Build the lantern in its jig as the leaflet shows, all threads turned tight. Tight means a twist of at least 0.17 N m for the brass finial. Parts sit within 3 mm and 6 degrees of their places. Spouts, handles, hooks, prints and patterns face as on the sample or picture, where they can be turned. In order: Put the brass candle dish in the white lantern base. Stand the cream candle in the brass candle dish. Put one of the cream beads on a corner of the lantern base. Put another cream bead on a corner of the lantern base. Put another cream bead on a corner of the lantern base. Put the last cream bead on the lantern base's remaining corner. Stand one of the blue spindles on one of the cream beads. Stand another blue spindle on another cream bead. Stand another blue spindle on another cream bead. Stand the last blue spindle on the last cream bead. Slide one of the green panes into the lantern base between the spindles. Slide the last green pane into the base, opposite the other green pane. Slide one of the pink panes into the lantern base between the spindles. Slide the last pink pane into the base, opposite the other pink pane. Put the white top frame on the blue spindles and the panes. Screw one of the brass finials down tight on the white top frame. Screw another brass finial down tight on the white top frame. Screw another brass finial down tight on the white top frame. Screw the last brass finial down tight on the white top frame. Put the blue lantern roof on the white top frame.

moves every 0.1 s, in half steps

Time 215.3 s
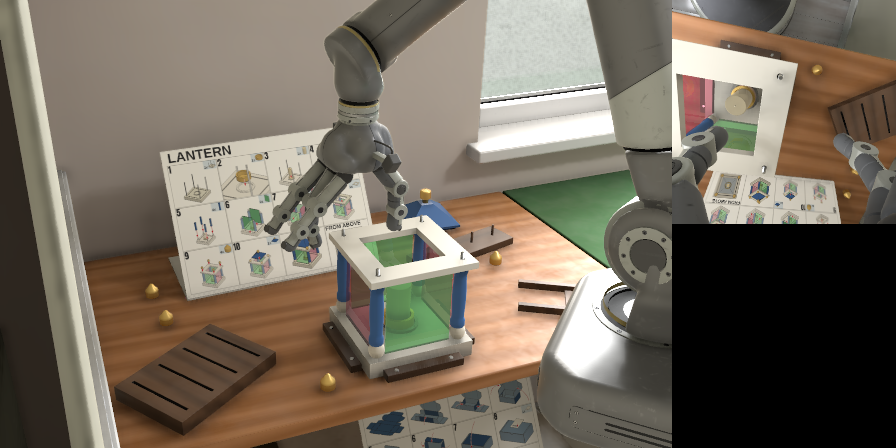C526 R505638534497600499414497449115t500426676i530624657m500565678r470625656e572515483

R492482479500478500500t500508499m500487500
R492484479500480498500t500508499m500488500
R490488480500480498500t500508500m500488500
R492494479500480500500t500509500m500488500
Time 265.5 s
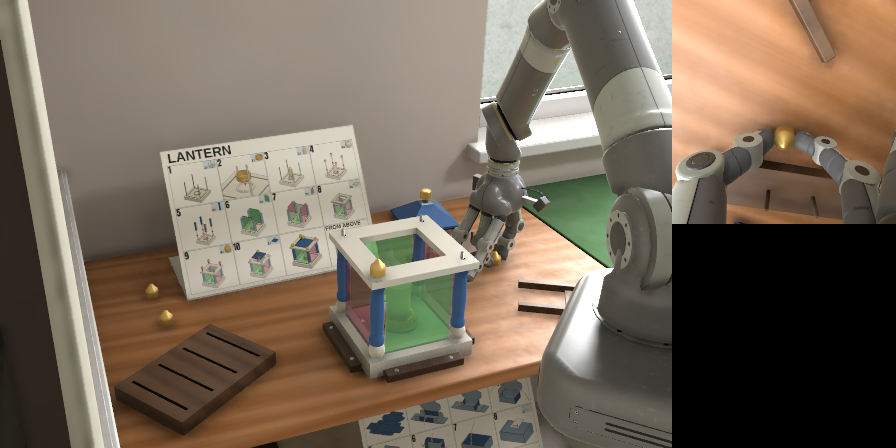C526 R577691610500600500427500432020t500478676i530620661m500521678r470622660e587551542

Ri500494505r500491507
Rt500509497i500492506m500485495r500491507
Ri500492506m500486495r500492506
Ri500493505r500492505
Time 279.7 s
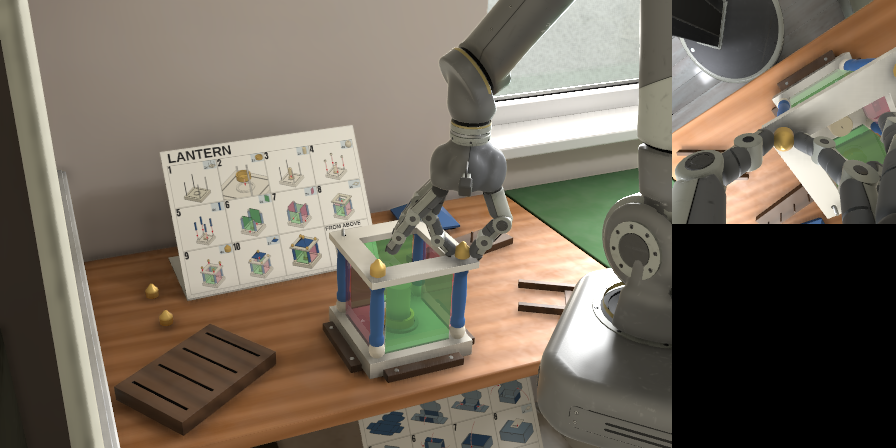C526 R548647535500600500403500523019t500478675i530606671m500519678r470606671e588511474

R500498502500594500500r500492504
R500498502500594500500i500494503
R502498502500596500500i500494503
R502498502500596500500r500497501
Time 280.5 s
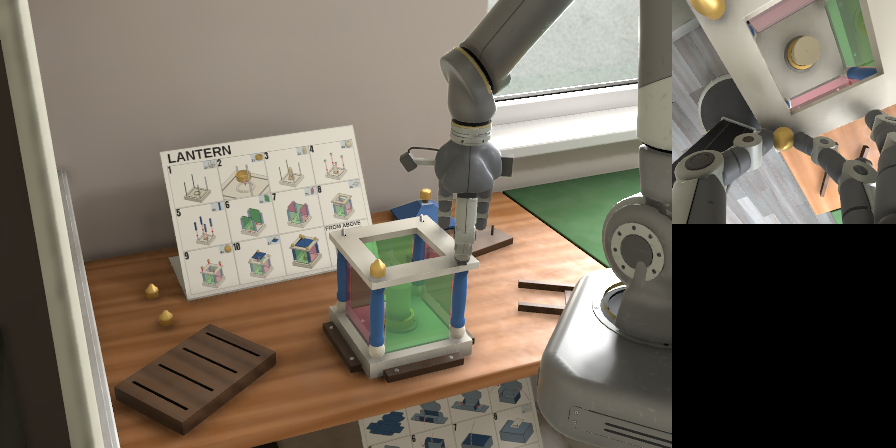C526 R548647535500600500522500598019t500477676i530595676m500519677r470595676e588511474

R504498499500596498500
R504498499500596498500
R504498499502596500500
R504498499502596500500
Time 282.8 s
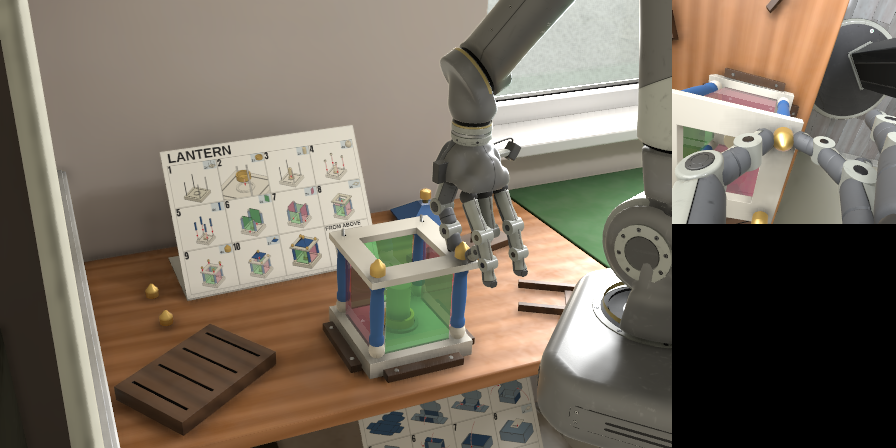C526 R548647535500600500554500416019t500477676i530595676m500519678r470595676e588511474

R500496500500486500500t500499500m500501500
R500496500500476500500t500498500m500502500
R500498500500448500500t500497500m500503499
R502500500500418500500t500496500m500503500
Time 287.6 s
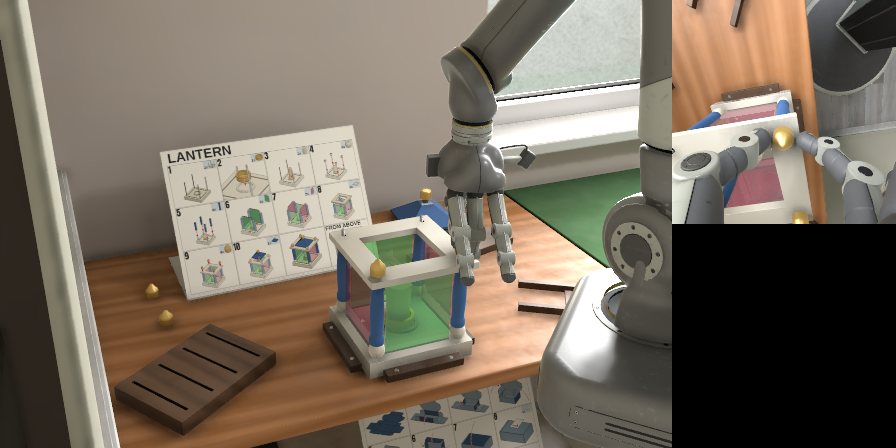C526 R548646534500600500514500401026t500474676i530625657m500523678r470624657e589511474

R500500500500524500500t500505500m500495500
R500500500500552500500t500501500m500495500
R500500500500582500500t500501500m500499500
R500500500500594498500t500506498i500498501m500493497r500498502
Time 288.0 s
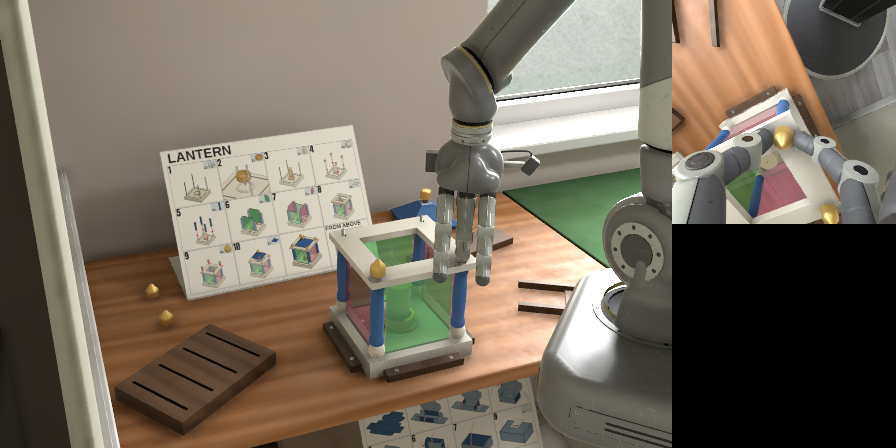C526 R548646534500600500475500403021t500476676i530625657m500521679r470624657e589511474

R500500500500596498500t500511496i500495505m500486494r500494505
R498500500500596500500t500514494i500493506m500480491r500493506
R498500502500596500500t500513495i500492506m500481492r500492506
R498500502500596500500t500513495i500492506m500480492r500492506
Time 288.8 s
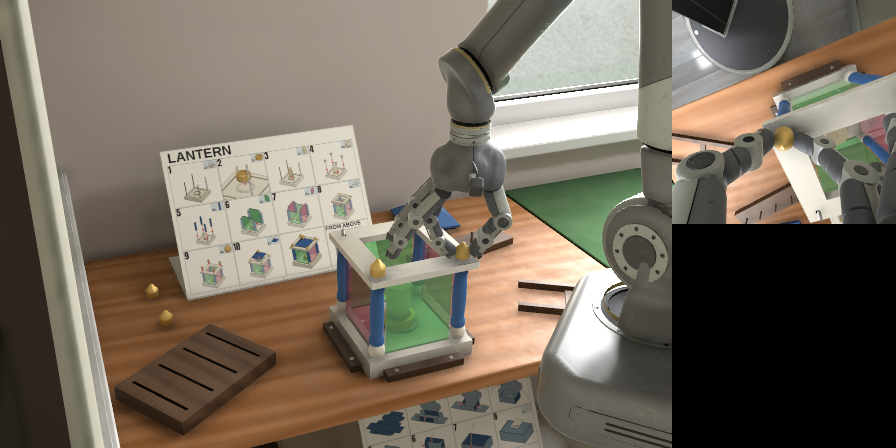C526 R548647534500600500401500515018t500478675i530608669m500519677r470608670e588511474

R501498504500596500500i500492505r500492505
R501498504500596500500i500492505r500493504
R500498502502596500500
R502498502502596500500
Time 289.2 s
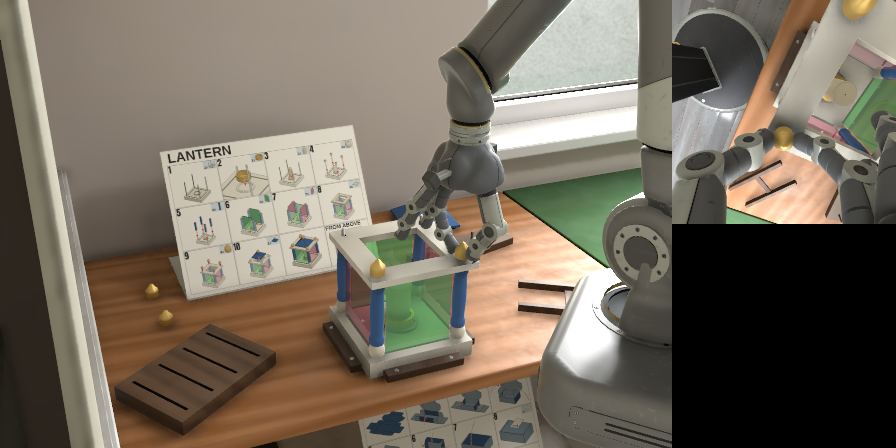C526 R548647535501600500437500577018t500478675i530600675m500519677r470600674e588511474

R502498502500596502500r500498501
R502498502500596502500
R502498502500596500500
R502498502500596498500
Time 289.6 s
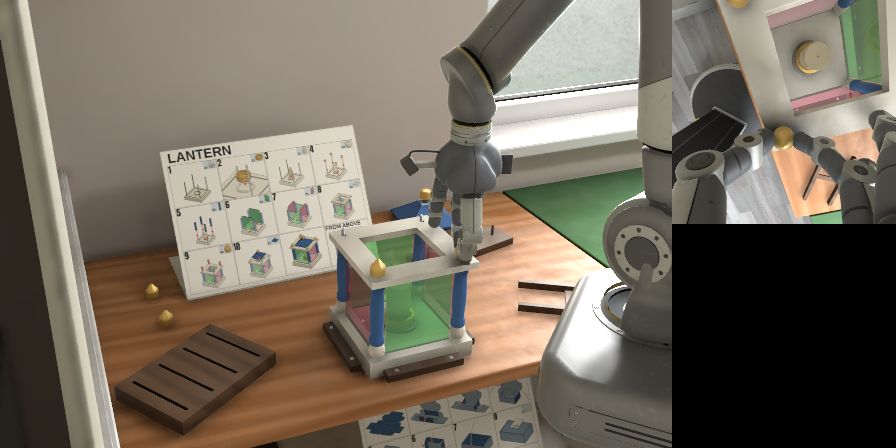C526 R548647535500600500505500600018t500478675i530598675m500519677r470598675e588511474

R504498501500596500500
R504498501500596500500
R504498499500594500500
R502498500500596500500
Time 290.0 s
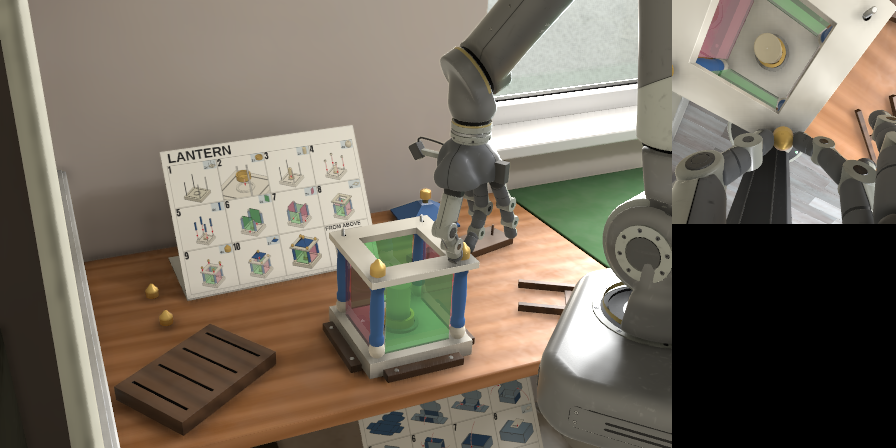C526 R548647535500600500570500571018t500477676i530598675m500519677r470598675e588511474

R502498500500596500500
R502498500500596498500
R502498498500596498500
R502498498502596500500
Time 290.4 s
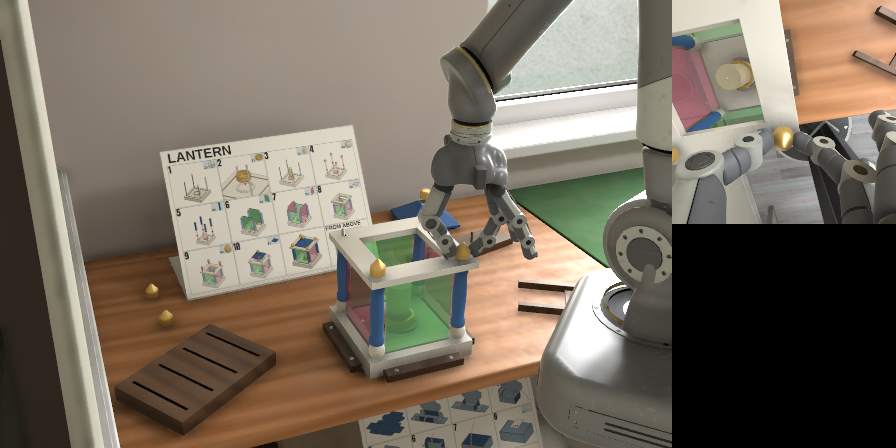C526 R548647535500600500600500505018t500477676i530598675m500519677r470598675e588511474

R502498498502596500500
R502498498500596500500
R500498500500596500500
R500498500500596500500
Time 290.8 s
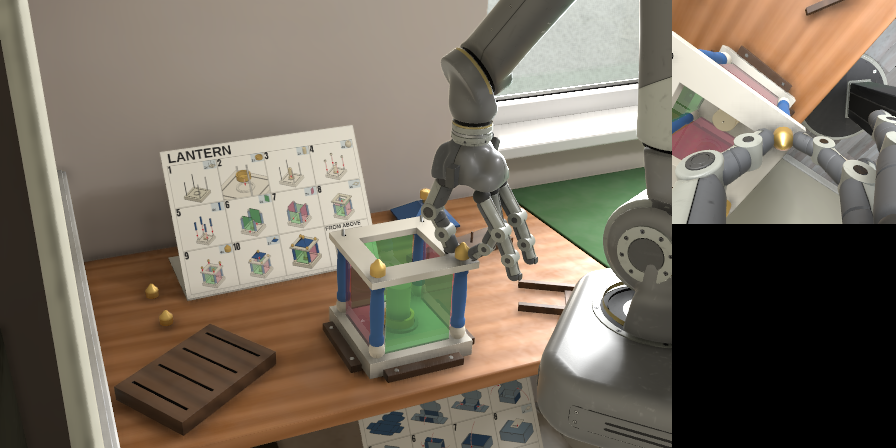C526 R548647535500600500578500437018t500478676i530598675m500519677r470598675e588511473

R500498500500572500500
R500498500500534500500
hold
hold
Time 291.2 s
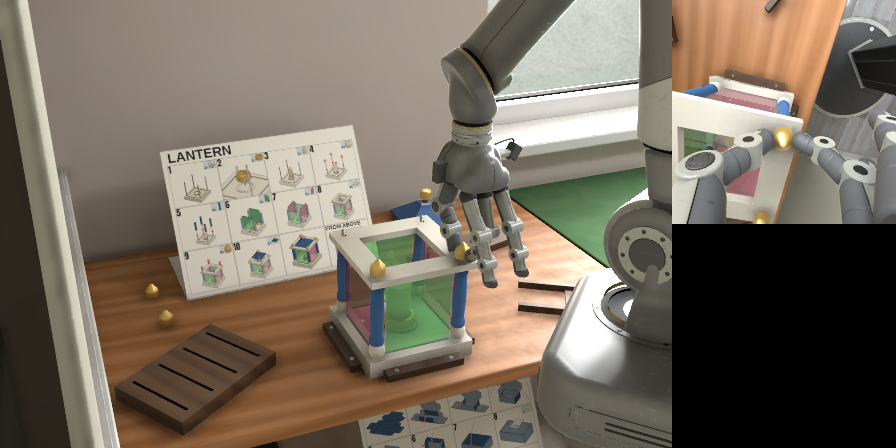C526 R548647534500600500552500415018t500478676i530598675m500519677r470598675e588511473

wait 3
R500496500
hold
hold
R500496500500498500500t500510497m500486495r500499500
R500496500500494500500t500504499m500495498
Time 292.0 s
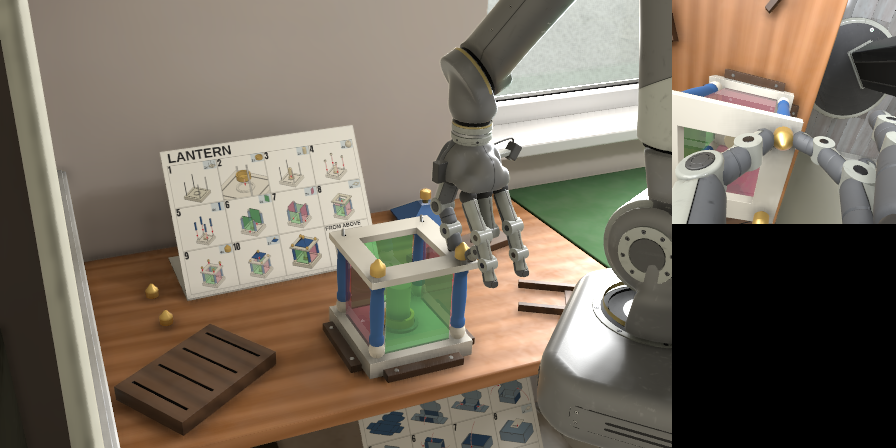C526 R548647535500600500553500415018t500478676i530598675m500519678r470598675e588511473

R500496500500486500500t500499500m500501500r500501500
R500498500500474500500t500498500m500502500r500501500
R500498500500446500500t500496500m500503500
R500500500500420500500t500496500m500503500
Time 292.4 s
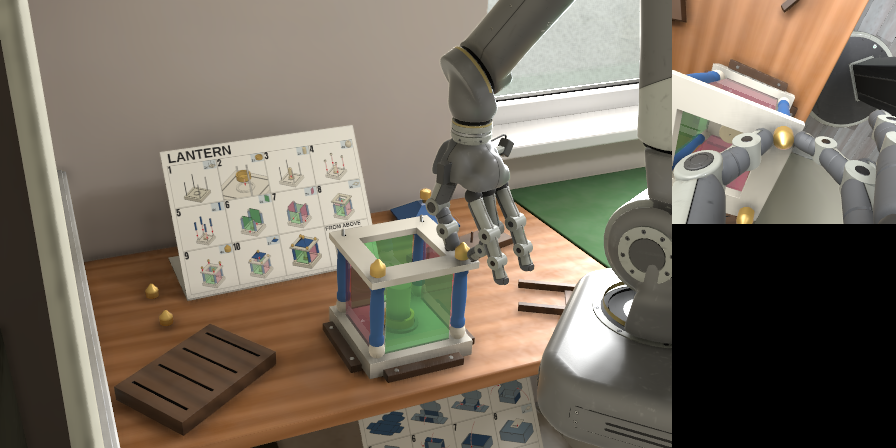C526 R548646535500600500572500430023t500475676i530598675m500522678r470599675e588511473

R500500500500406500500i500502499m500503500r500501499
R502500500500404500500i500514492m500503500r500513492
R502500500500404500500i500519487r500516490
R500500500500404500500t500499500i500517488m500502500r500516490
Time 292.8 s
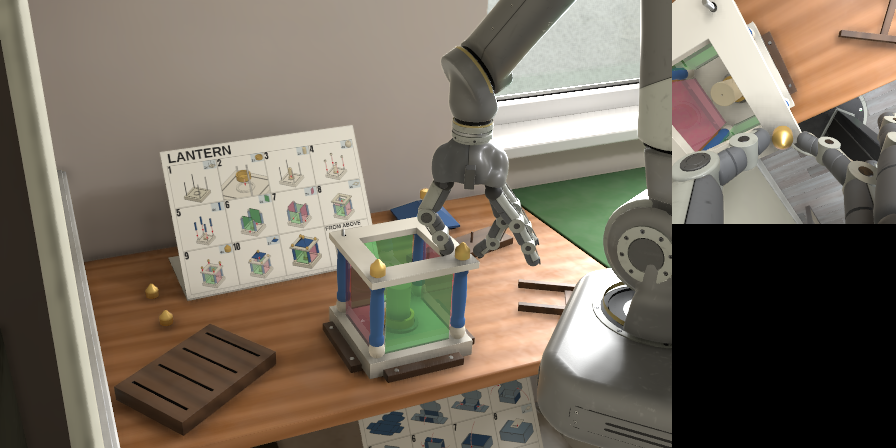C526 R548646535500600500600500495029t500472676i530610669m500525678r470608670e588511473

R500500500500404500500i500510492r500515489
R500500500500404500500r500511491
R500500500500404500500r500508493
R500500500500404498500i500506495
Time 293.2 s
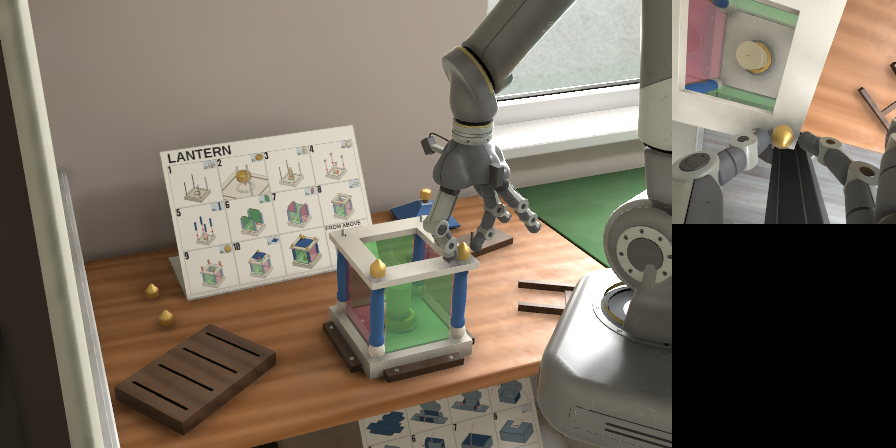C526 R548646535500600500577500564031t500472676i530616664m500526678r470622659e588511473

R500500500500406498500
R498500500498406500500i500505496
R500500500498404500500i500505496
R500500500500404500500i500505496
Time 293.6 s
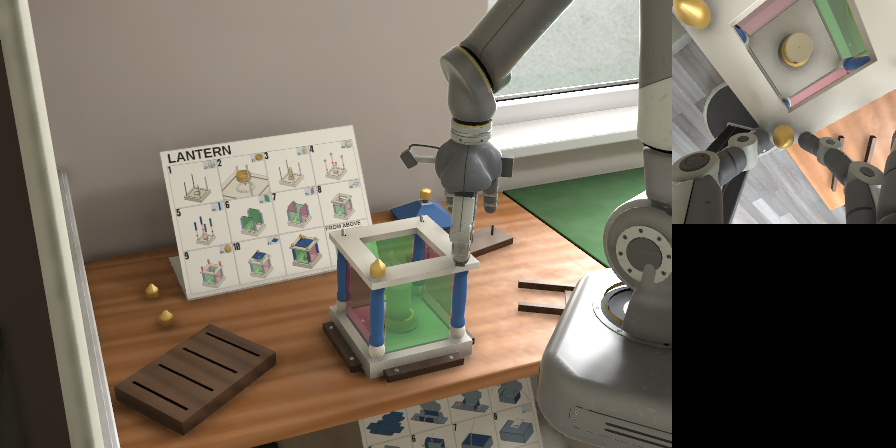C526 R548646535500600500515500599031t500472676i530620661m500526678r470624657e588511474

R500500500500406500500i500505496
R500498500500404500500
R500500500500404500500
R500500500500404500500
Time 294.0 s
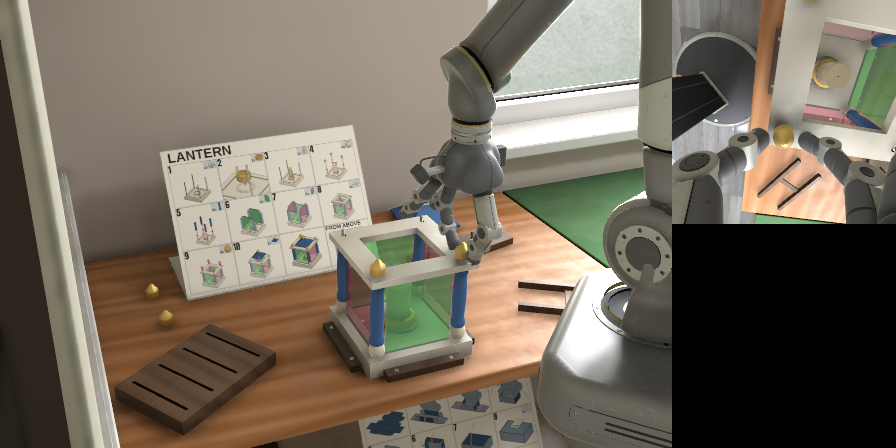C526 R548646535500600500453500588031t500472676i530623658m500526678r470624657e588511474

R500500500500404500500i500502498
R500500500500404500500
R500500500498406500500
R500500500498406500500
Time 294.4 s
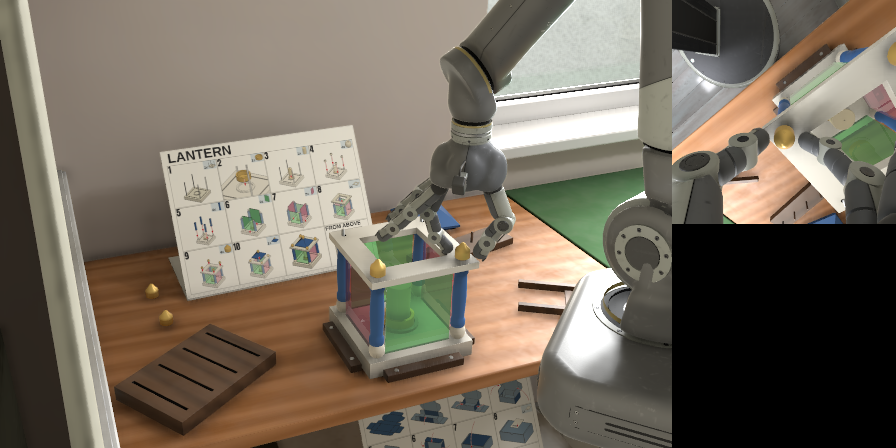C526 R548646535500600500406500534031t500472676i530623659m500526678r470624657e588511474

R500500500500404500500i500503497
R500500500500404500500
R500500500500404500500
R500500500500404500500
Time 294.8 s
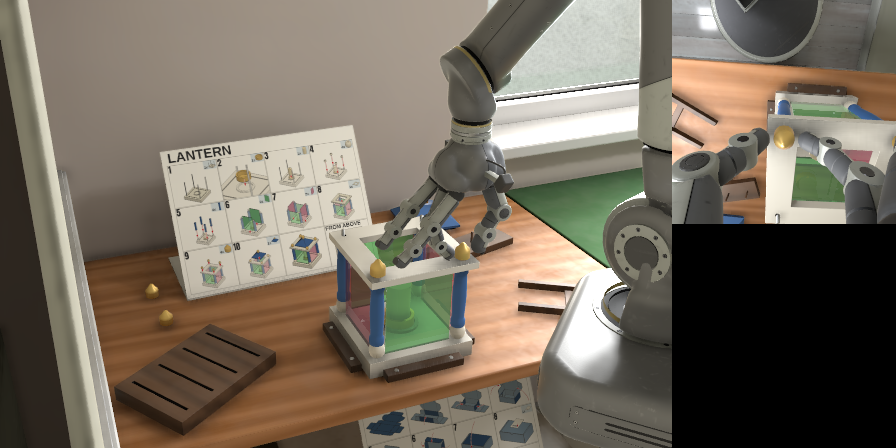C526 R548646535500600500407500462031t500472676i530623659m500526678r470624657e588511474

R500500500500404500500
R500500500500406500500
R500500500500406500500
R500500500500404500500
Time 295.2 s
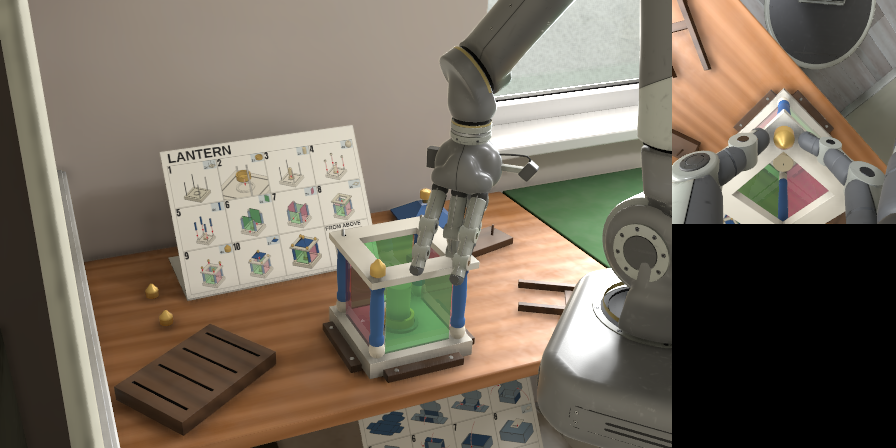C526 R548646535500600500465500406031t500472676i530622659m500526678r470624657e588511474

R502500500500404500500
R502500500500426500500
R500500500500466500500
hold
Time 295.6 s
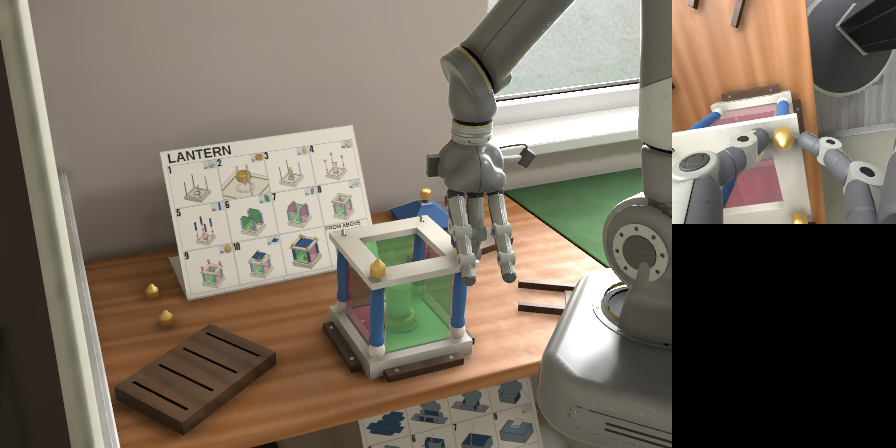C526 R548646534500600500516500401031t500472676i530622659m500526678r470624657e588511474

hold
hold
R500498500500500500500
Rt500505500i500502498m500496500
R500500500500502500500m500495500
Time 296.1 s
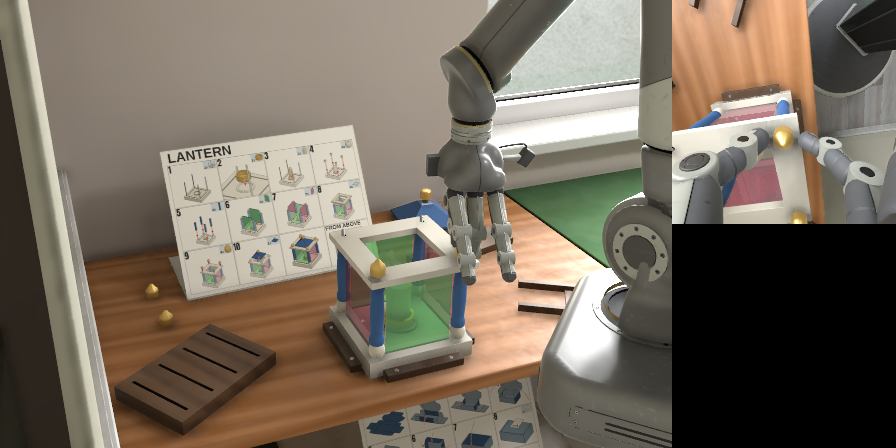C526 R548646534500600500516500401030t500472676i530622659m500526678r470624657e588511474

R500500500500508500500t500505500m500495500
R500500500500514500500t500505500m500495500
R500500500500524500500t500505500m500495500
R500500500500554500500t500501500m500499500
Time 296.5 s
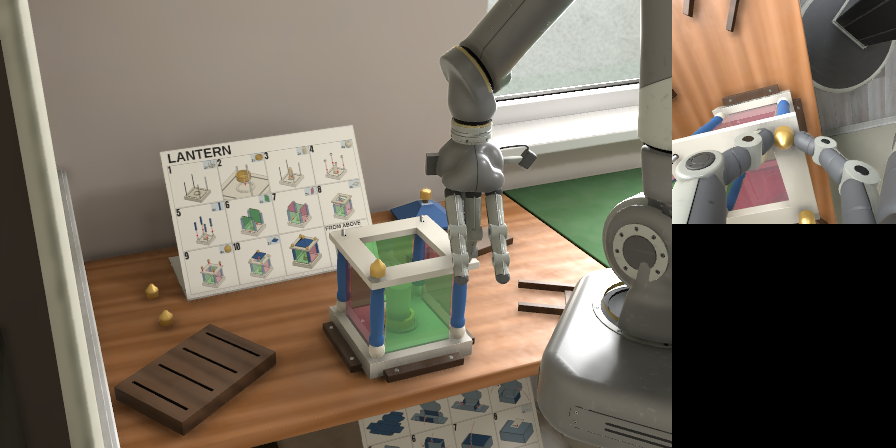C526 R548646535500600500505500400021t500477676i530621660m500521678r470624657e588511474

R500500500500582500500t500505498i500502498m500492497r500498502
R498502500500594500500t500510496i500498502m500484494r500493506
R498502500500596500500t500514494i500494505m500479491
R498500500500594500500t500513495i500492506r500492506
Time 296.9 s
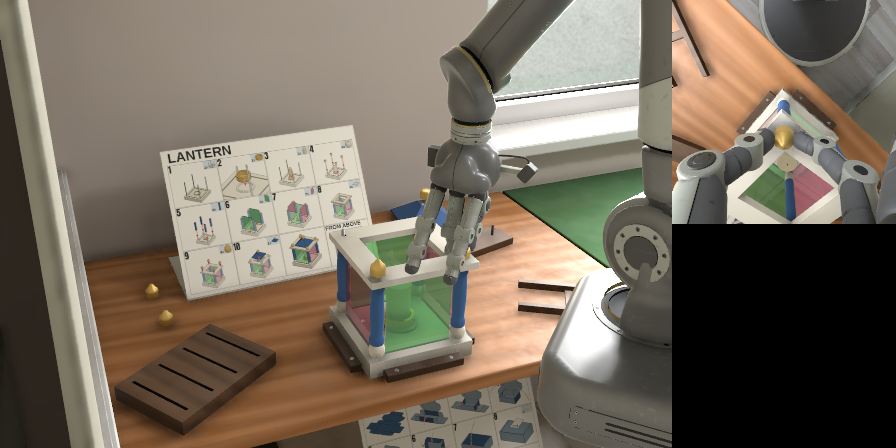C526 R548646534500600500442500419018t500478676i530619662m500520678r470619661e588511474

R498500500500596500500t500514495i500491506m500479492r500492506
R500500502500596500500i500493505m500480492r500492506
R500500502500596500500i500492505r500492505
R498500502502596500500t500513495i500492505r500492505
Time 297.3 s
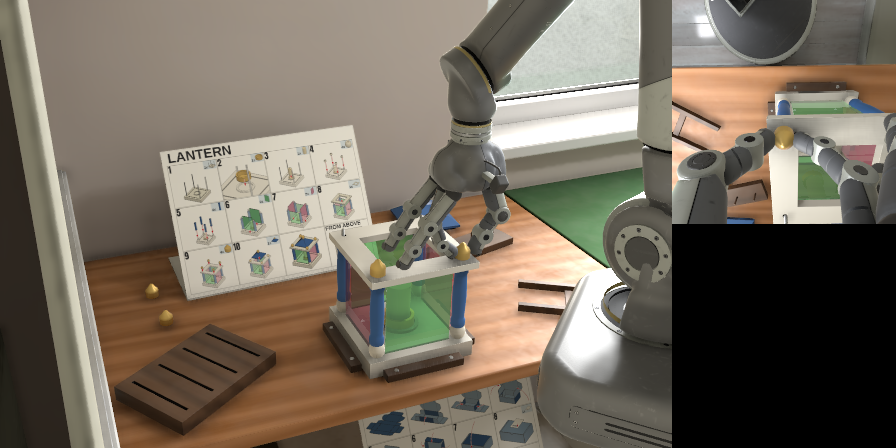C526 R548646535500600500405500470018t500479676i530610668m500520678r470612667e588511474

R498500502502594500500r500492505
R500498502500596500500i500495503r500492505
R500498502500596500500i500496502r500492504
R501500504500596500500
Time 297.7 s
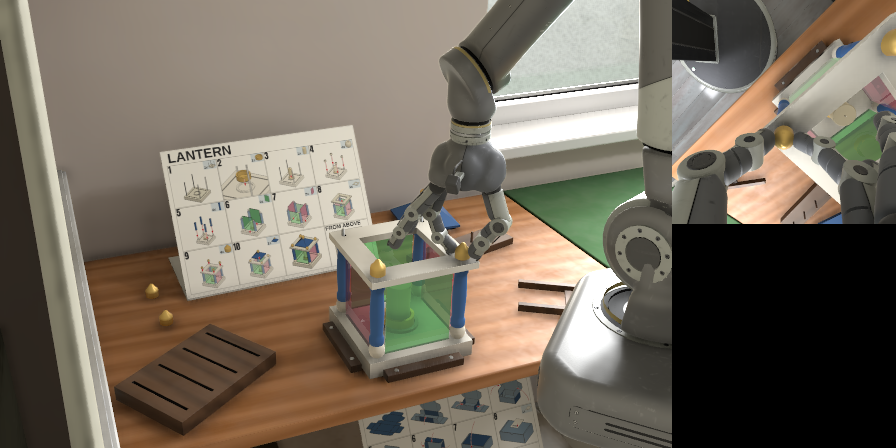C526 R548646535500600500409500542018t500479676i530603673m500519678r470602673e588511474

R501500504500596500500
R500498502500596500500i500497501r500496502
R502498502500596500500
R502500502500596500500i500497501r500497501
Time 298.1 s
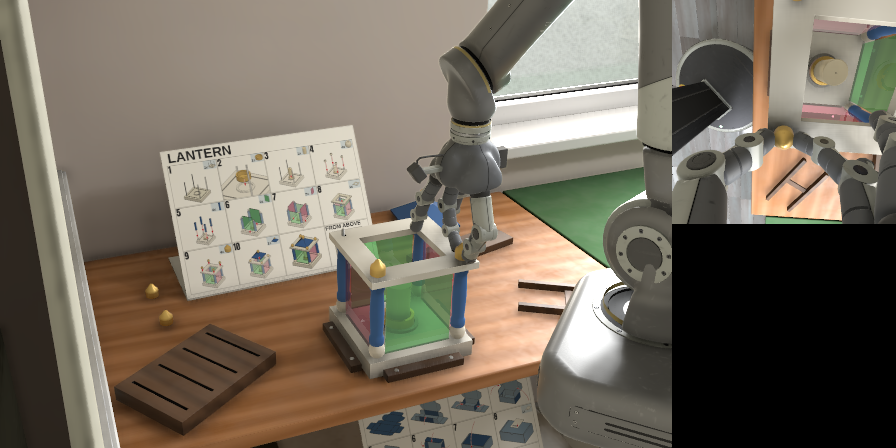C526 R548646535500600500469500595018t500478676i530598675m500519678r470596676e588511474

R502500502500596500500i500496501
R502498502500596500500
R502498502500594500500
R502498502500594498500
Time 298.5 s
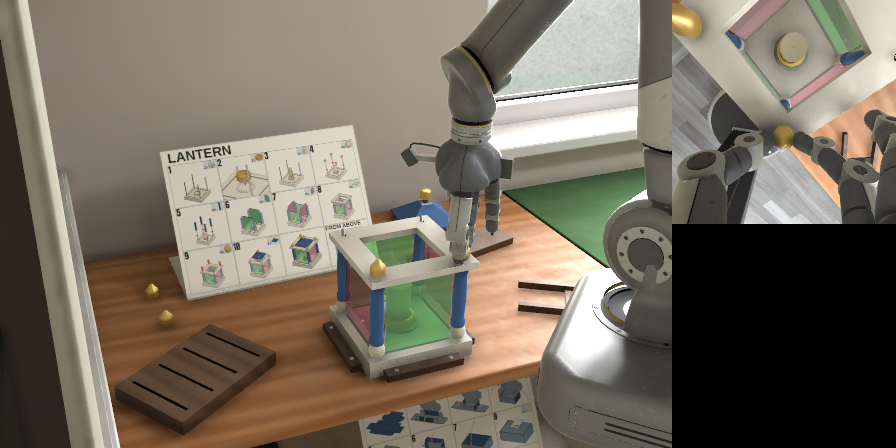C526 R548646535499600500540500592018t500478676i530594676m500519678r470594676e588511474

R502498502500596498500
R502500502502596500500
R504498499502596500500
R504498499500596500500
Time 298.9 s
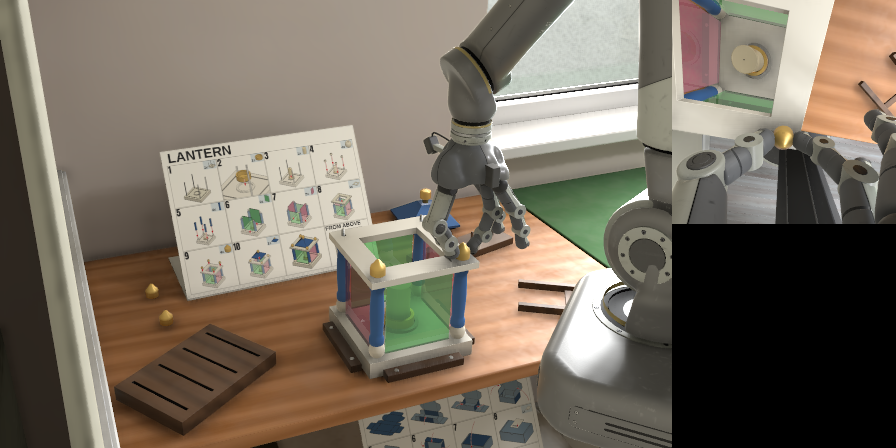C526 R548646535500600500591500541018t500478676i530594676m500519678r470594676e588511473

R502500500500596500500
R502498500500596500500
R502498500500596500500
R502498498500596500500
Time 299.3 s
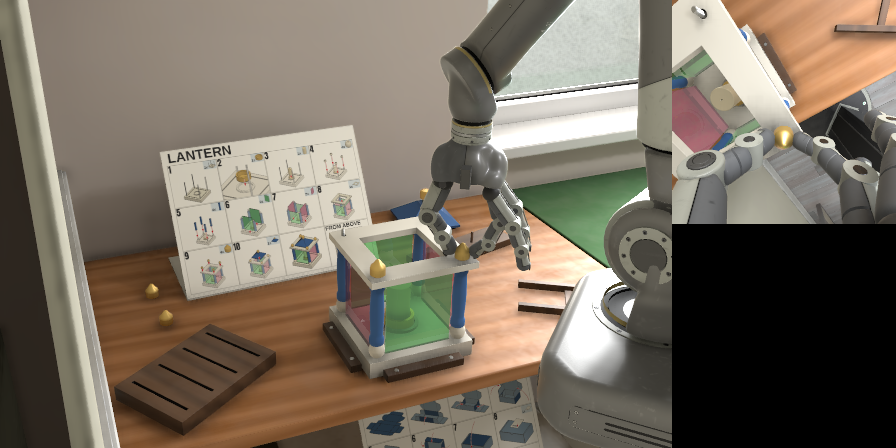C526 R548647535500600500598500478018t500478676i530594676m500519678r470594676e588511473

R502498498500596500500
R502498500500596500500
R500498500500574500500
R500498500500534500500
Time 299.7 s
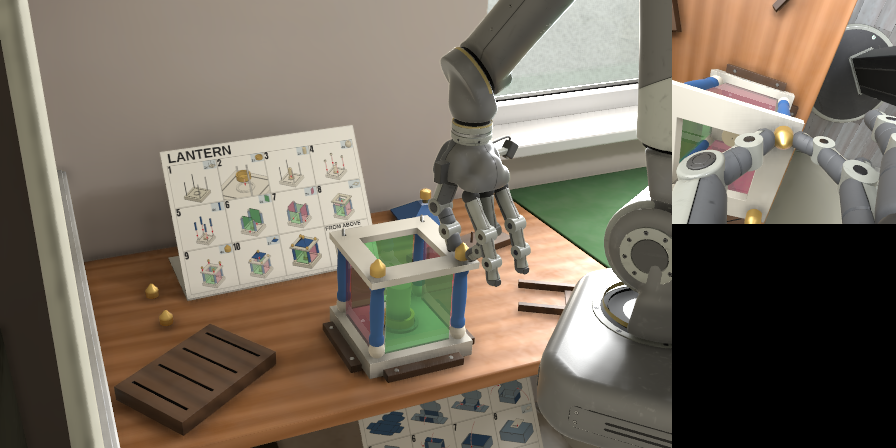C526 R548647534500600500556500417017t500478676i530594676m500519678r470594676e588511473

hold
hold
R500498500500498500500t500510496m500485494
R500498500500494500500t500504499m500495499
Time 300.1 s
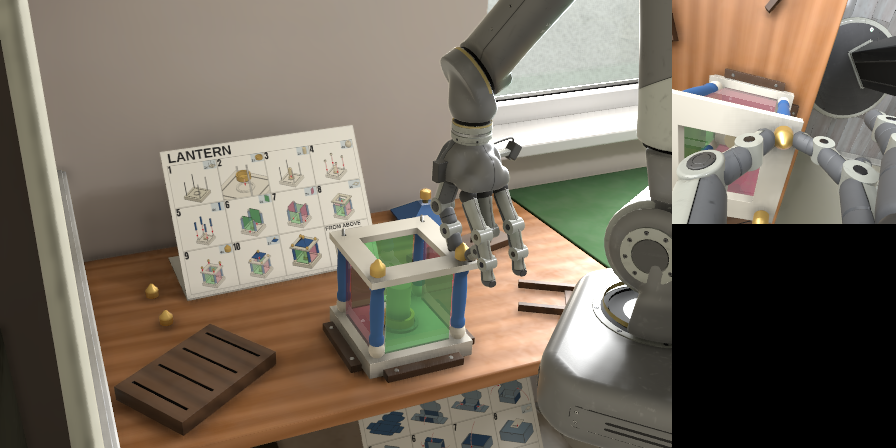C526 R548647534500600500553500415018t500478676i530594676m500519678r470594676e588511473

R500498500500486500500t500499500m500501500
R500498500500476500500t500498500m500502500
R502500500500446500500t500497500m500503500
R502500500500418500500t500496500m500504500
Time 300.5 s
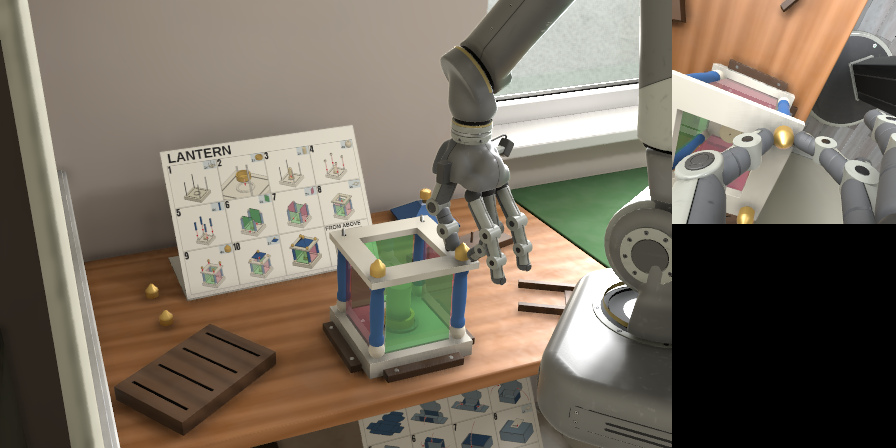C526 R548646535500600500566500425022t500476676i530594676m500521678r470594676e588511473

R500500500500406500500t500495500i500514493m500504500r500514493
R500500500500404500500i500517491m500503500r500517491
R500500500500402500500i500521488m500502500r500521488
R502500500500402500500i500515490r500518488
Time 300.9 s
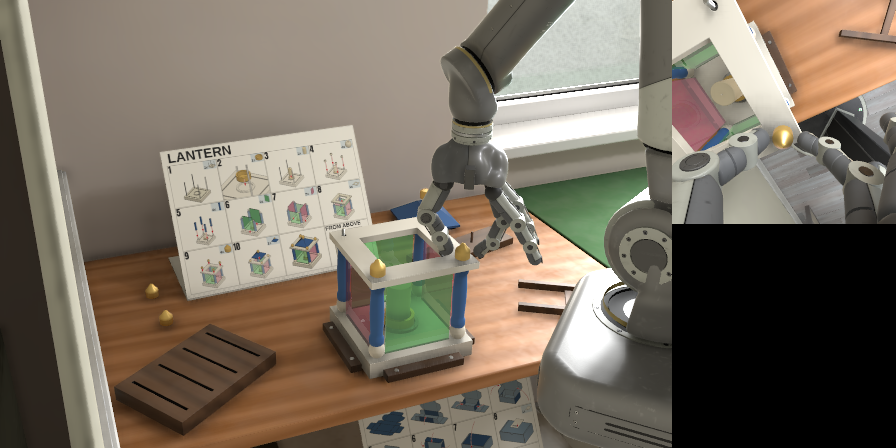C526 R548646535500600500600500496031t500471676i530610668m500525678r470610668e588511473

R500500500500402500500i500512491r500513490
R500500500500404500500i500509493r500508493
R500500500500404500500
R500500500500404500500i500504497
